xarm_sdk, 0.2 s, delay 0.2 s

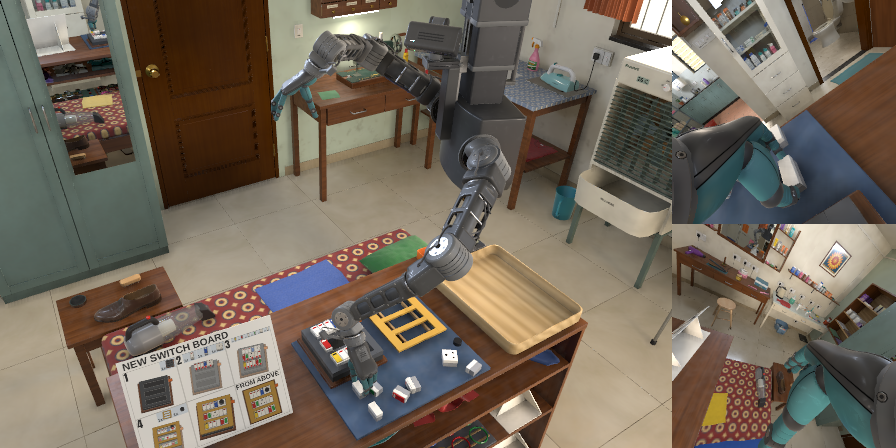R 586 39 688, 0 0 -100, 100 0 0, 96, tips 15 -12 123, 21 106 124, 4 106 125, -13 107 122. L 449 550 43, 0 1 -100, 40 -92 -1, 26, tips 15 -18 124, 15 -73 125, 6 -44 73, -10 -40 65. Base. Camera 648 1582 1380, -10 -81 -58, -99 12 0
right.set_servo_cartesian([586.3, 38.9, 688.3, -180.0, 0.0, 90.0])
right.set_gripper_position(850)
right.move_thumb(14.9, -12.0, 123.1)
right.move_index(21.1, 105.6, 124.2)
right.move_middle(3.9, 106.3, 125.3)
right.move_ring(-12.5, 106.7, 121.6)
left.set_servo_cartesian([448.9, 549.6, 43.3, -179.3, -0.3, 23.4])
left.set_gripper_position(229)
left.move_thumb(15.3, -17.5, 124.3)
left.move_index(15.4, -72.9, 124.9)
left.move_middle(6.3, -43.8, 72.7)
left.move_ring(-9.8, -40.4, 64.7)
base.move(0.0, 0.0, 0.0)

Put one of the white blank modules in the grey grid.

right.set_servo_cartesian([586.2, 39.1, 688.1, -180.0, 0.0, 90.0])
left.set_servo_cartesian([448.9, 549.7, 60.3, -179.3, -0.3, 23.4])
left.set_gripper_position(90)
left.move_thumb(16.3, -39.0, 120.1)
left.move_index(17.2, -53.6, 120.8)
left.move_middle(6.3, -43.8, 68.5)
left.move_ring(-9.8, -40.4, 60.4)
